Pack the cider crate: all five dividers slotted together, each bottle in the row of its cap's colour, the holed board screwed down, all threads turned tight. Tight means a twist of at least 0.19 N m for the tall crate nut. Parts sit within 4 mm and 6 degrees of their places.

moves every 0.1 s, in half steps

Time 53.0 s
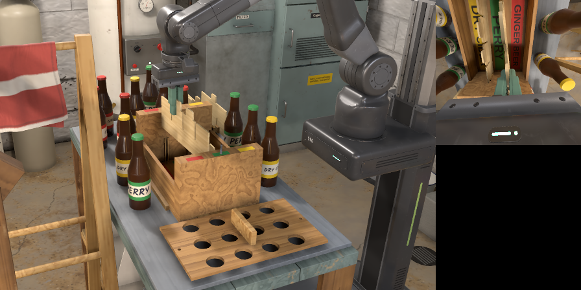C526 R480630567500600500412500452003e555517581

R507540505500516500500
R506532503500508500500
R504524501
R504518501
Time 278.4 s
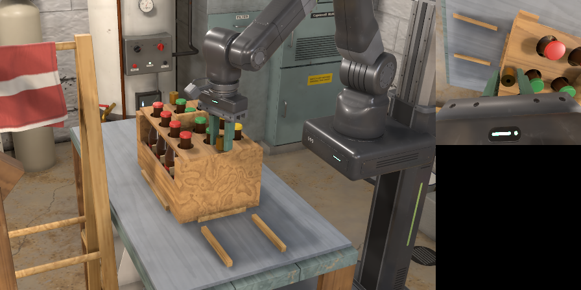C526 R509632526500600500421500561032e570515565

R502498502500388500500
R502498502500388502500
R502500502500386502500
R502498500500386500500
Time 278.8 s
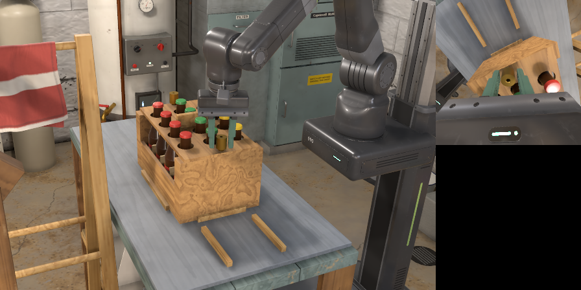C526 R509631526500600500402500483032e570514565

R502498500500388500500
R502498502500388500500
R502498502500386500500
R502500502500386500500
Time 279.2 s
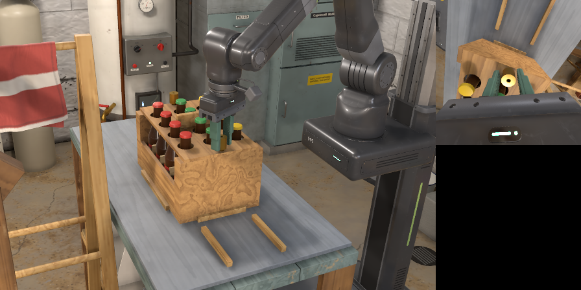C526 R509631526500600500447500415032e570515565

R502500502500386500500
R502498502500386500500
R502498502500388500500
R502498502500396500500
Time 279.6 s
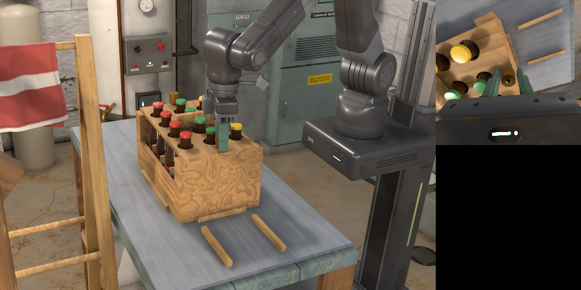C526 R509632526500600500527500404032e570515564

R500498502500432500500
hold
hold
R502498502498500500467
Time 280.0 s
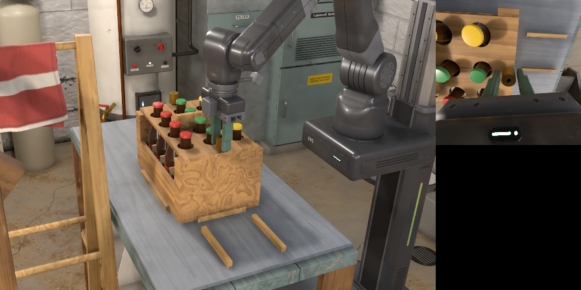C526 R509632526500600501555500416032e570515564

hold
hold
R502500500
hold
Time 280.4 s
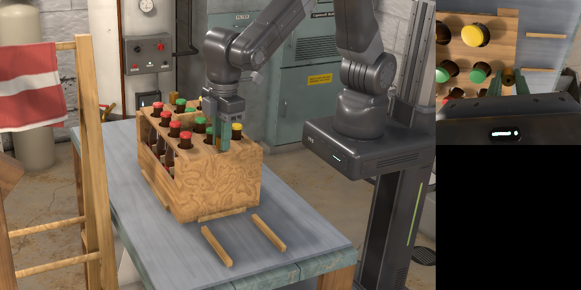C526 R509631526500600500555500416023e570515565

hold
R502500502500508500500
R502500502500548500500
R502500502500590500500
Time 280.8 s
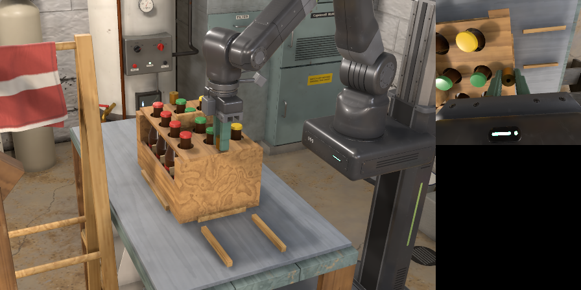C526 R509631526500600500534500406023e570515565

R502500502500608500500
R502500502500612500500
R502500502500614500500
R502498502500614500500
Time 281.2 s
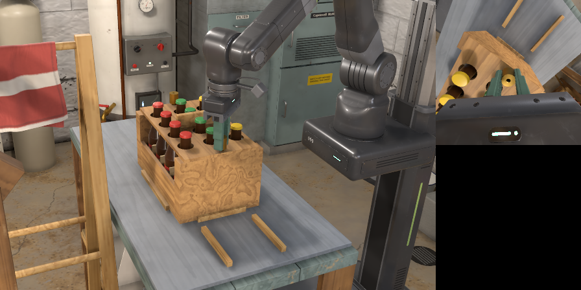C526 R509631526500600500453500412023e570515565

R502498502500614500500
R502498502500612500500
R502498502500612500500
R502498502500614500500
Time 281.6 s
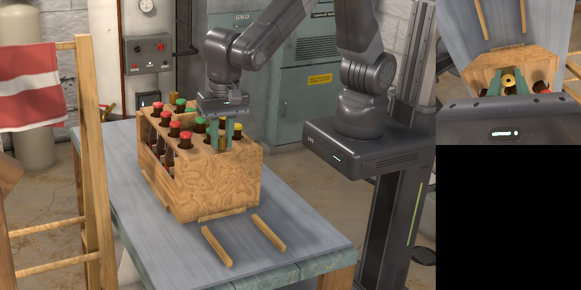C526 R509632526500600500406500465023e570514565

R502498502500614500500
R502498502500614500500
R502498502500614500500
R502498502500614500500
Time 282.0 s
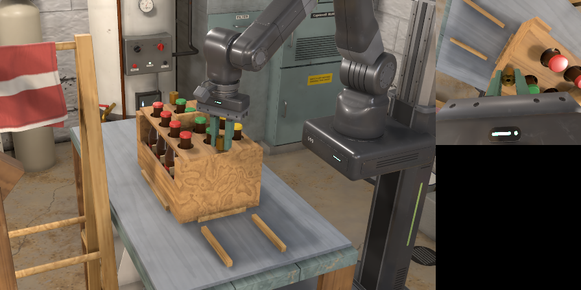C526 R509632526500600500417500556023e570515565

R502498502500612500500
R502498502500612500500
R500498502500614500500
R500498502500614500500
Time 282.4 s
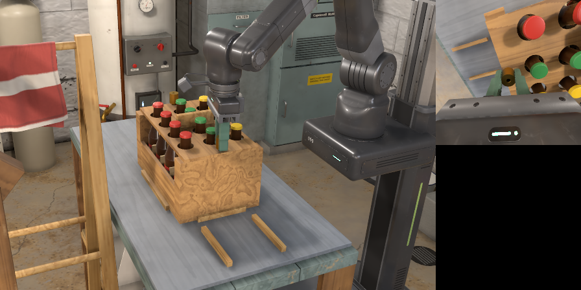C526 R509632526500600500486500599023e570515565

R500498502500614500500
R500498502500614500500
R500498502500614500500
R500498502500614500500
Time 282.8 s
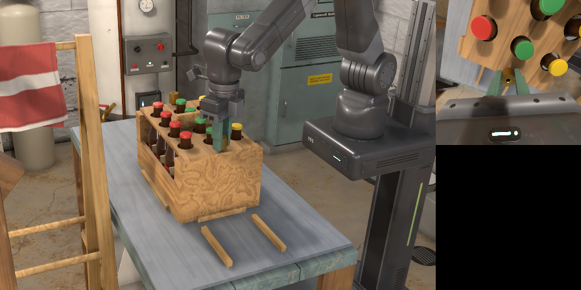C526 R509632526500600500564500577023e570515564

R500498502500612500500
R502498502500612500500
R502498502500614500500
R502498502500614500500
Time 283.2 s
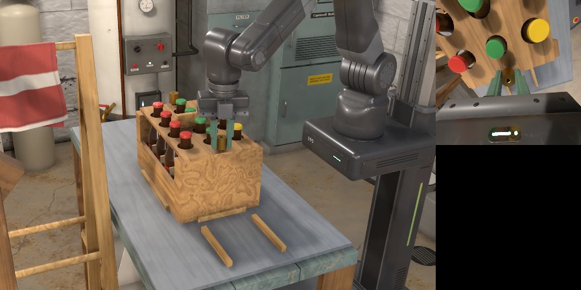C526 R509632526500600500600500504023e570515564

R502498502500614500500
R502498502500606500500
R502498502500566500500
R502498502500524500500
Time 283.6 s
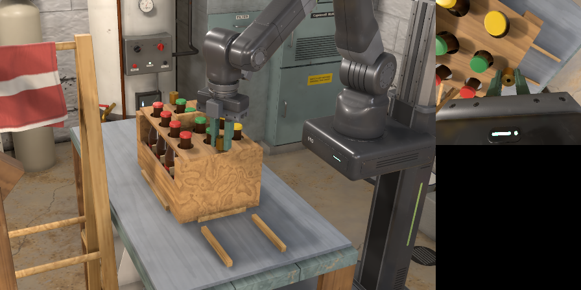C526 R509632526500600500584500446023e570515565

hold
hold
R502498502500500500510
hold
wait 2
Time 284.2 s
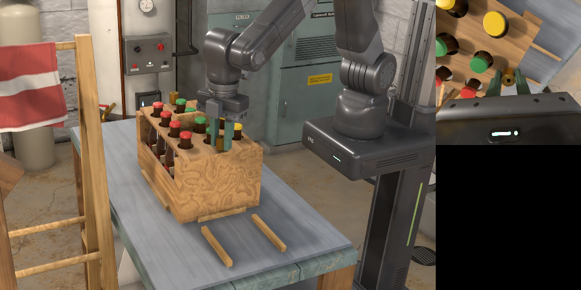C526 R509632526500600500584500446033e570515565

hold
hold
R500498502500492500500
R502498502500454500500
R502498502500412502500
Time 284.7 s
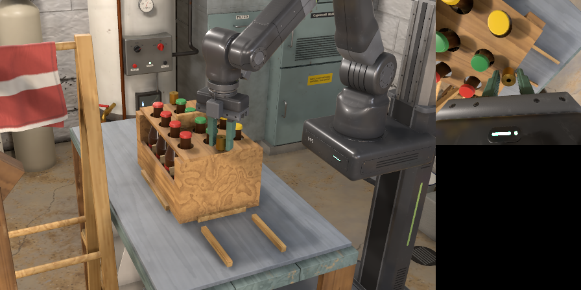C526 R509632526500600500587500451033e570515565

R502498502500392502500
R502498502500388500500
R502500502500386500500
R502500502500386500500
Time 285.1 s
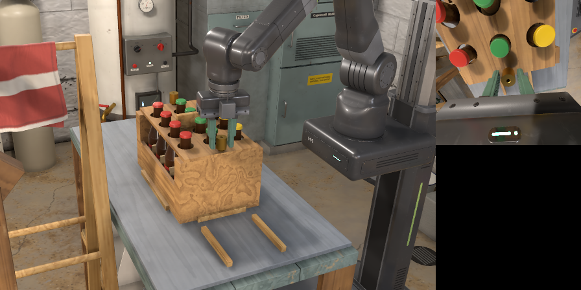C526 R509632526500600500593500537033e570515565

R502498502500386500500
R502498502500386500500
R502498502500388500500
R502498502500388500500
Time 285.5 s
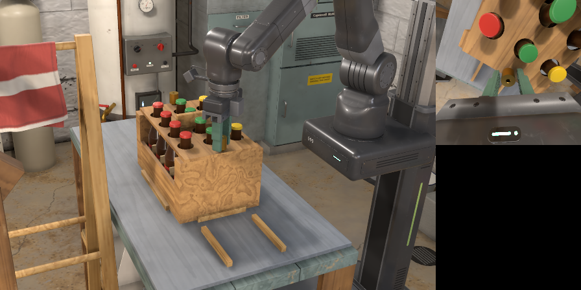C526 R509632526500600500534500594033e570515565

R502498500500386500500
R502498500500386500500
R502498502500386500500
R502498502500388500500
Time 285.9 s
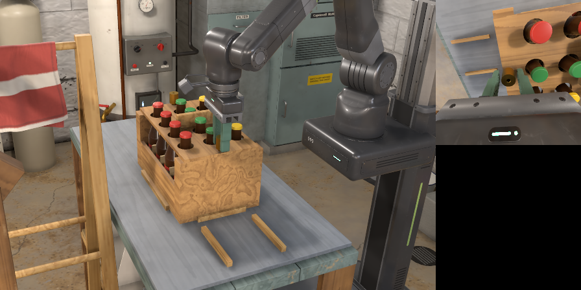C526 R509632526500600500453500588033e570515565

R502498502500388500500
R502498502500386500500
R502498502500386500500
R502498502500386502500
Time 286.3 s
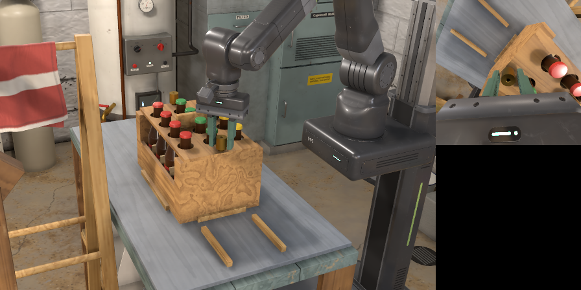C526 R509631526501600500403501524033e570515565

R502500502500386502500
R502498502500388500500
R502498500500388500500
R500498500500386500500
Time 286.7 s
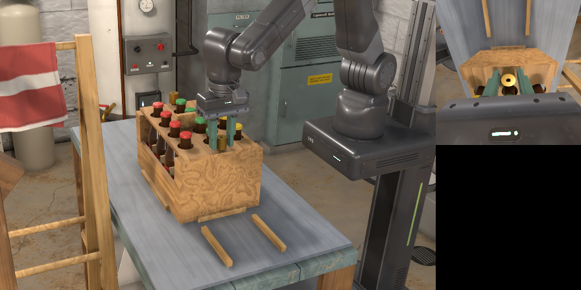C526 R509631526500600500417500444033e570515565

R502498502500386500500
R502500502500386500500
R502498502500388500500
R502498502500388500500
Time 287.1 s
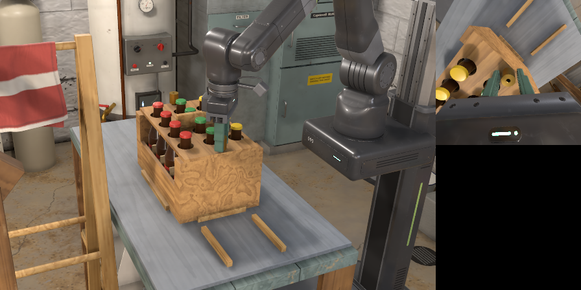C526 R509632526500600500486500401033e570515564

R502498502500386500500
R502498502498394500500
R502498502498434500500
R502498502500476500500
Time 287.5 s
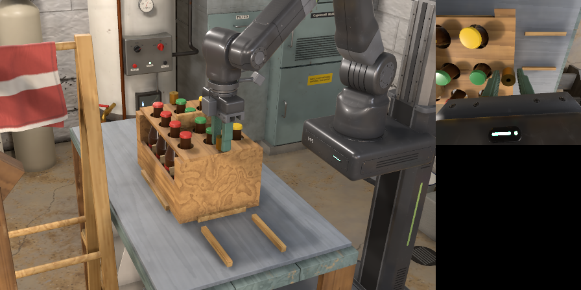C526 R509631526500600500553500415033e570515565

hold
R502500500500500502467
hold
R502498502
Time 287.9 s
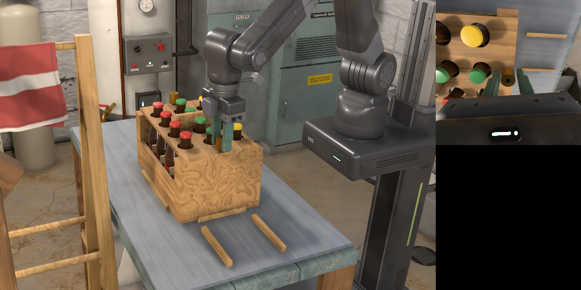C526 R509632526500600500555500416033e570515564

hold
hold
hold
R502498502500508500500
R502498502500546500500
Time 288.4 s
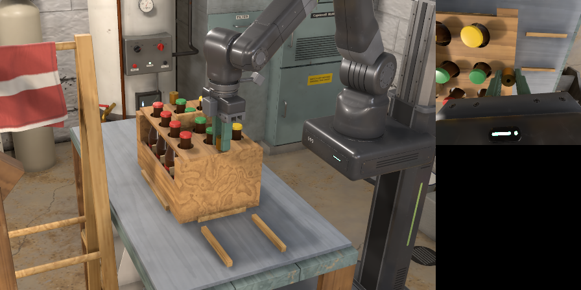C526 R509632526500600500553500415024e570515565

R502498502500588500500
R502498502500608500500
R502498502500612500500
R502498502500614500500
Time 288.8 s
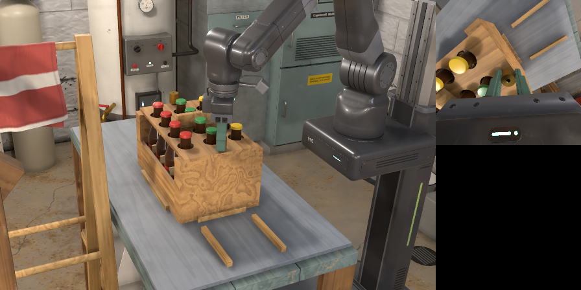C526 R509632526500600500483500401024e570515565

R502498502500614500500
R502498502500614500500
R502498502500614500500
R502498502500614500500
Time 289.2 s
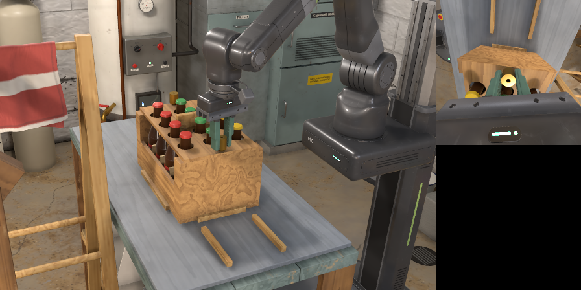C526 R509632526500600500415500447024e570515564

R502498502500614500500
R502498502500612502500
R502498502500612502500
R502498502500614500500
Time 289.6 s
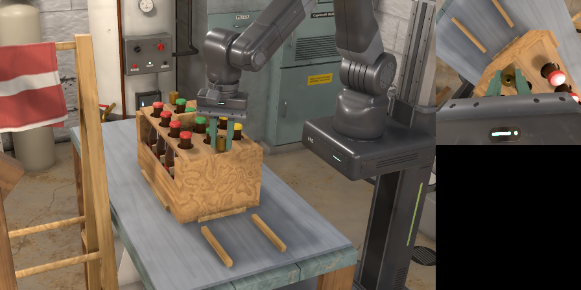C526 R509632526500600500404500527024e570515565

R502498502500614500500
R502498502500614500500
R502498502500614500500
R502498502500614500500
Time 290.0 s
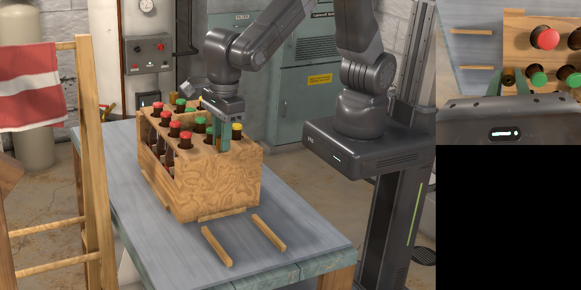C526 R509632526500600500447500585024e570515565

R502498502500612500500
R502498502500612500500
R502496502500614500500
R502496502500614500500
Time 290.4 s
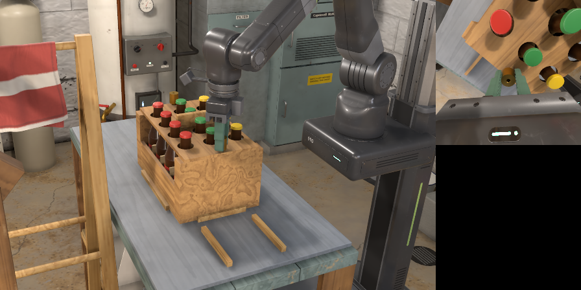C526 R509632526500600500537500593024e570515565

R502496502500614500500
R502496502500614500500
R502496502500614500500
R502496502500612500500
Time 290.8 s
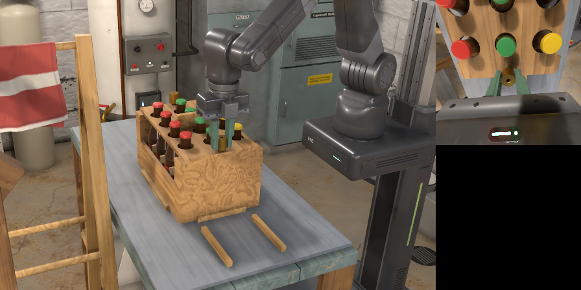C526 R509632526500600500590500544024e570515565

R502496502500612500500
R502496502500614500500
R502496502500606500500
R502496502500568500500
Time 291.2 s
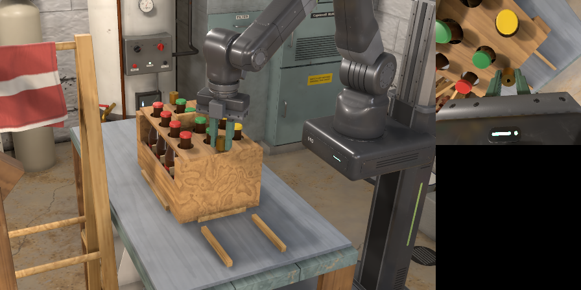C526 R509632526500600500589500455024e570515565

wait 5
R502494502
hold
hold
R502494502500500500510
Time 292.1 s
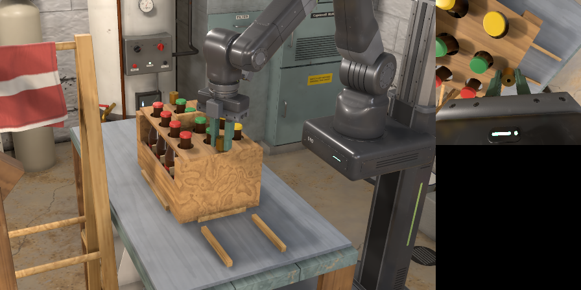C526 R509632526500600500584500446024e570515565

R502494502500500500509
hold
hold
R502500500500476500500
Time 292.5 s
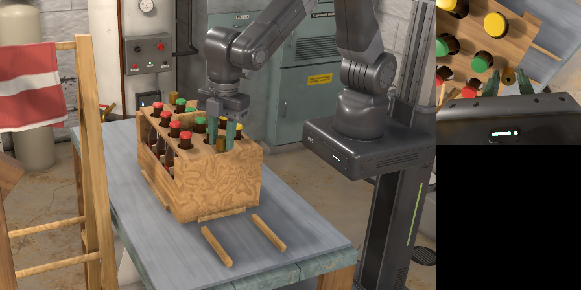C526 R509631526500600500584500446033e571514565

R502500500500434500500
R502498502500406500500
R502498502500396500500
R502500502500392500500
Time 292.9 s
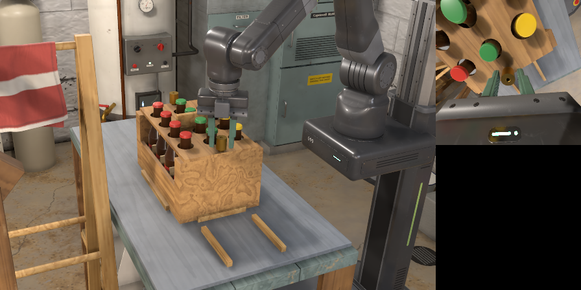C526 R509631526500600500600500503033e571514565

R502500502500392500500
R502498502500394500500
R502498502500394500500
R502498502500392500500
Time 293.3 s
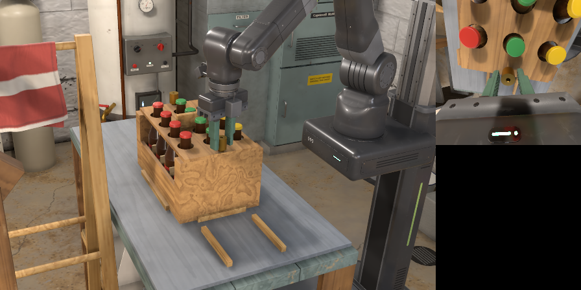C526 R509631526500600500568500573033e570514565

R500498502500392500500
R500498502500394500500
R502498502500394500500
R502498500500392500500
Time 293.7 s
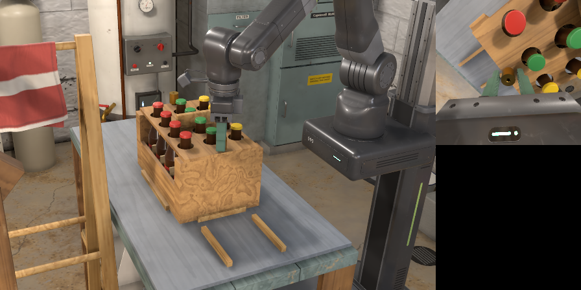C526 R509631526500600500496500600033e570514565

R502498500500392500500
R502498502500394500500
R502498502500394500500
R502498502500394500500
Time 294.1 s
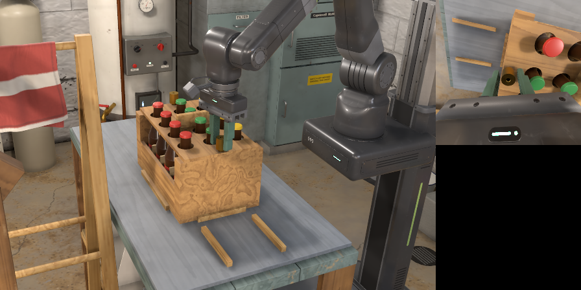C526 R509631526500600500426500567033e570514565

R502500502500392500500
R502498502500416500500
R502498502500458500500
hold
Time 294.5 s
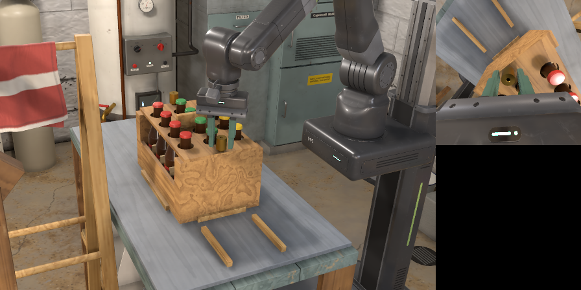C526 R509631526500600500401500516033e570515565

hold
R502498502500502500467
hold
hold
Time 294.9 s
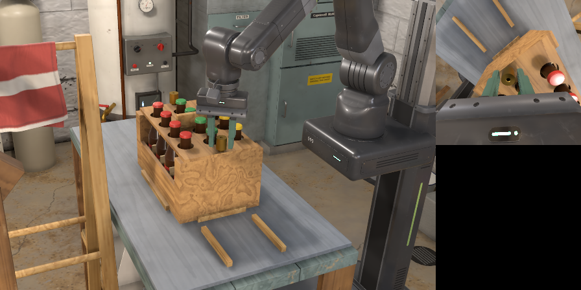C526 R509631526500600500401500516033e570515565

hold
hold
hold
hold
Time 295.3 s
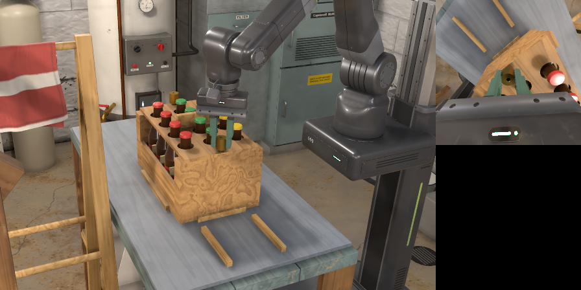C526 R509631526500600500401500516023e570515565

hold
R502498502500520502500
R502498502500558502500
R502498502500586502500
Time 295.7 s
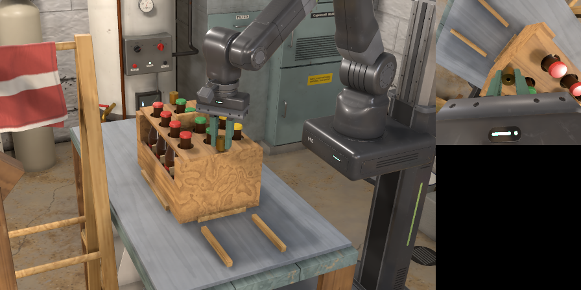C526 R509631526500600500409500542023e570515565

R502498502500594502500
R502498502500596502500
R502498502500596500500
R502498502500596500500
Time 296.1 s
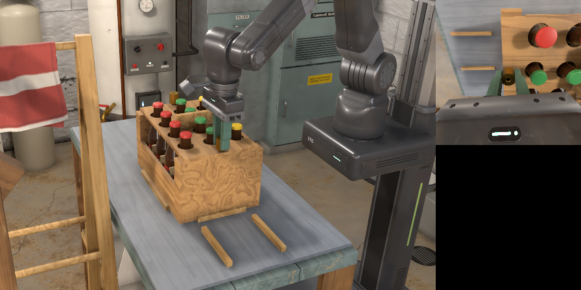C526 R509631526500600500451500587023e570514565

R502498502500596500500
R502498502500574500500
R502498502500536500500
hold
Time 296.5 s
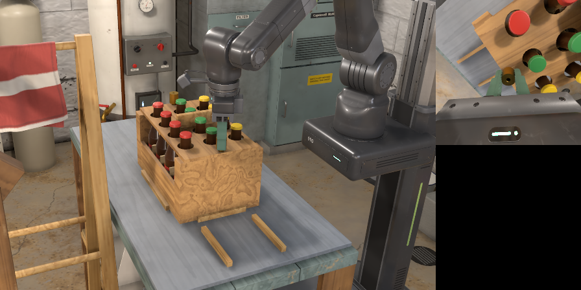C526 R509631526500600500500500600023e570514565

hold
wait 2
R502498502500540500500
R502498502500580500500
R502498502500596500500
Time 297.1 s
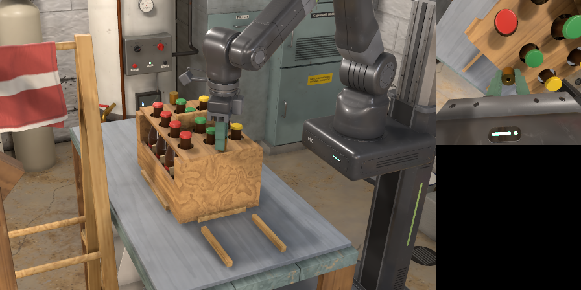C526 R509631526500600500519500598023e570514565

R502498502500598500500
R502498502500598500500
R502498502500592500500
R502498502500560500500
